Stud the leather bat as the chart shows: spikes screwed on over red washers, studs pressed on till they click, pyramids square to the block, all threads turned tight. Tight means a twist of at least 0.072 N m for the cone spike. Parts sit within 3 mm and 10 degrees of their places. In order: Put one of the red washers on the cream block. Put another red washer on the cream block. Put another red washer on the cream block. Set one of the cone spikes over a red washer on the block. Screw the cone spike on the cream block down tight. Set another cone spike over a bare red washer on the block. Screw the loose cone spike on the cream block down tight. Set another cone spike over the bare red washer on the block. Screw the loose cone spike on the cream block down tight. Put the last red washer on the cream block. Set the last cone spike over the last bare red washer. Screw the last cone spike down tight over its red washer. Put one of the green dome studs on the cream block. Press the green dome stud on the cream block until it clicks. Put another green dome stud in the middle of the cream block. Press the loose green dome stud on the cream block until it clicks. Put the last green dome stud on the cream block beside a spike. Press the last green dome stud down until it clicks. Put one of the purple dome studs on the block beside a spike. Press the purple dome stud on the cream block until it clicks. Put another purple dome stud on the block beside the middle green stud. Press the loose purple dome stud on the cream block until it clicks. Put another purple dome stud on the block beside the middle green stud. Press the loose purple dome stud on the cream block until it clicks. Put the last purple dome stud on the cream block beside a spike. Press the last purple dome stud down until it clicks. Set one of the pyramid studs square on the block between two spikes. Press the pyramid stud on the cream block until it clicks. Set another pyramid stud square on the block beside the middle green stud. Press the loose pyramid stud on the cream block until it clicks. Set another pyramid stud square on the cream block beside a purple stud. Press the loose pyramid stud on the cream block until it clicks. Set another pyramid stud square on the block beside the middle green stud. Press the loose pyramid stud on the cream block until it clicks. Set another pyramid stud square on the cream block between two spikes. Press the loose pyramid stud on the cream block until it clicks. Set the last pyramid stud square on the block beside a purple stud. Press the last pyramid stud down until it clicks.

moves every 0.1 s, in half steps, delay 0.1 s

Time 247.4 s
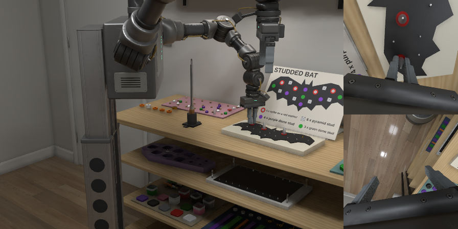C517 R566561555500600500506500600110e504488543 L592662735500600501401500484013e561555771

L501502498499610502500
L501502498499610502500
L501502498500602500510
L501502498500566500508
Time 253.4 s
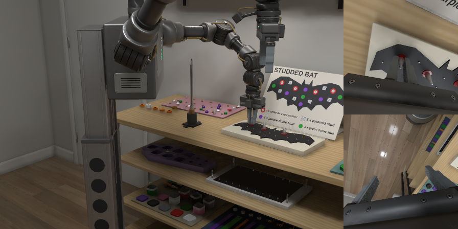C517 R566561555500600500506500600110e504488543 L592662734499600500565500424013e560557773

L504500501500606497500
L504500501498606499500e503490497
L504500501500606500500
Re498500499 L503500500500606500500e500502500
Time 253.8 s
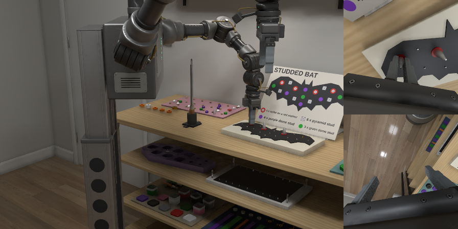C517 R566561555500600500506500600110e504488543 L592662734499600500493500400013e561555771

L504500498498606499500
L504500498498606499500e500504503
L504500498498606499500
L504500498498606499500e500504503
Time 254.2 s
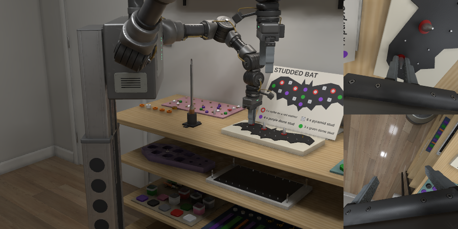C517 R566561555500600500506500600110e504489543 L592662735499600500425500434013e561555771

L503500497498606499500
L503498497498606499500e497504503
L503498497498608499500
L503498497498606499500
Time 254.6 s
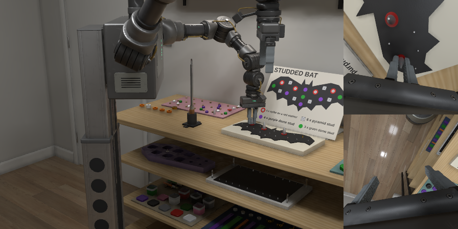C517 R566561555500600500506500600110e504488543 L592662735500600500400500506013e561555771

L503498497500606500500
L501498496500600500510
L500498497500564500508
hold
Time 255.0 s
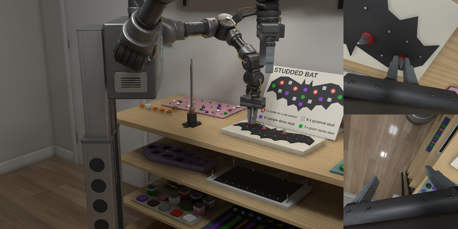C517 R566561555500600500506500600110e504488543 L592662734500600500426500567021e562552769

L500500500500504500500
hold
hold
hold
L500500500500456500500
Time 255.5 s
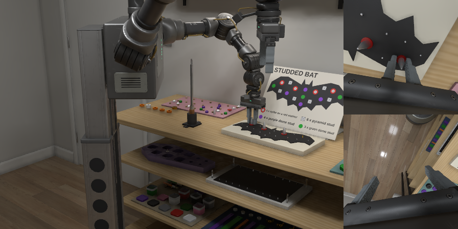C517 R566561555500600500506500600110e504488543 L592662734500600500426500567021e562552769

L500500500500412500500
L499500502500394500500
L499500502500394500500
L500500500500394500500
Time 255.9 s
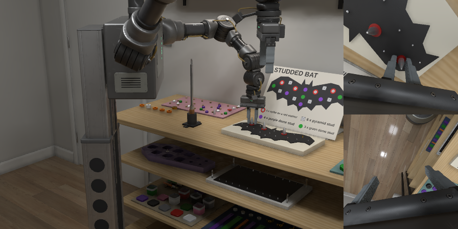C517 R566561555500600500506500600110e504488543 L592662734500600500401500514021e560556772

L500500500500394500500
L500500500500396500500
L500500500500394500500
L500500500500394500500e495512506
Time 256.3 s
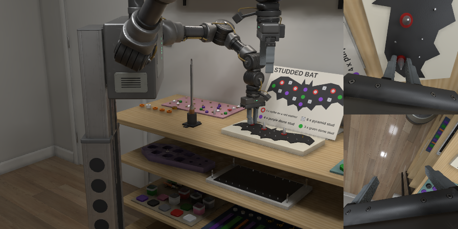C517 R566561555500600500506500600110e504488543 L592662734500600500426500432021e559561774

L500500500500394500500
L498500499500394500500
L497500500500394500500
L500500500500396500500
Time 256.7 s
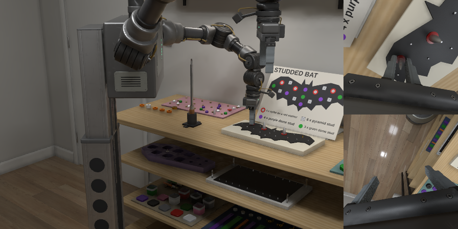C517 R566561555500600500506500600110e504488542 L592662734500600500495500400021e558564776

L500500500502394501500
L500500500502394501500
L500500500500394500500e497512503
L500500500500394500500
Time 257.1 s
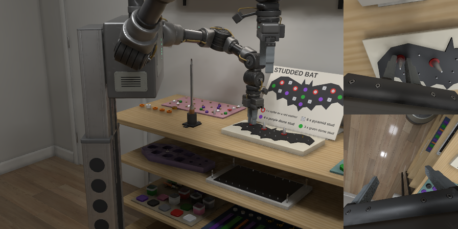C517 R566561555500600500506500600110e504488543 L592662734500600500559500419021e557568776

L500498500500394500500
L500500500500392500500e500502500
L499502502500394500500
L500500500500396500500e501502498
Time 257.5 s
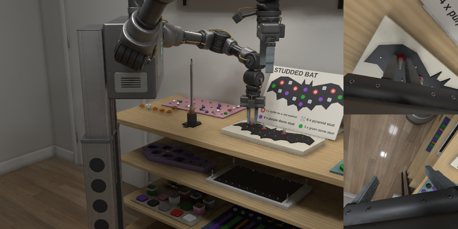C517 R566561555500600500506500600110e504488543 L592662734500600500600500494021e556570777

L500500500502394501500e503494497
L500498500500394500500
L500498500500394500500e500500500
L500500500500396500500e501494498
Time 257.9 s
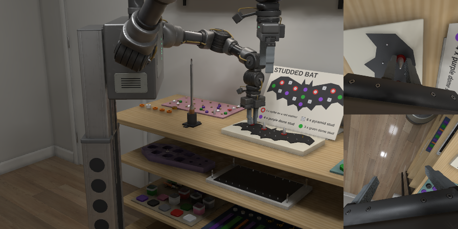C517 R566561555500600500506500600110e504488543 L592662734500600500575500566021e556570777

L500500500500396500500
L498500499500394500500e500500500
L500500500500402500500
L500500500500438500500
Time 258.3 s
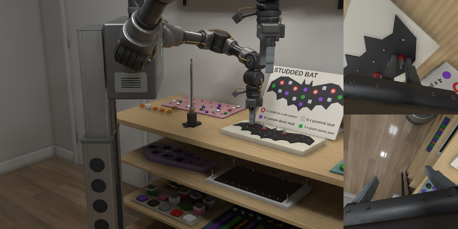C517 R566561555500600500506500600110e504488543 L592662734500600500510500599021e557570777

L499500502500476500500
hold
L500500500500500500479
hold
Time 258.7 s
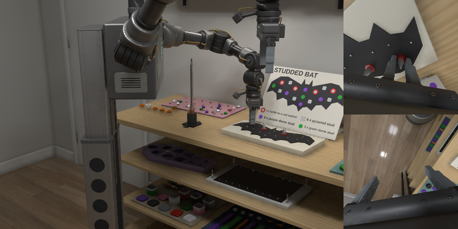C517 R566561555500600500506500600110e504488543 L592662735500600500499500600017e556570777

hold
hold
L500500500500508500500
L500500500500544500500e504484498
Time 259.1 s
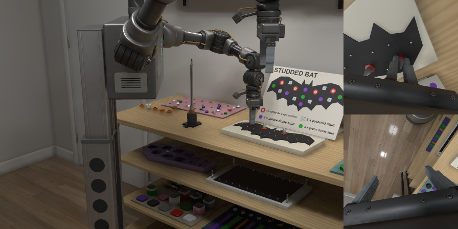C517 R566561555500600500506500600110e504488543 L592662734500600500500500600013e556570777

L500500500500582500500
L500500500500602500500
L500500500500606500500
L500500500500606500500
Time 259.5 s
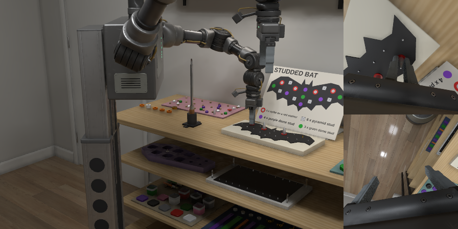C517 R566561555500600500506500600110e504489543 L592662734500600500564500577013e557567776

L500500500500604500500e505480494
L500500500500604500500
L502500501500606500500
L502500501500606500500e506478492
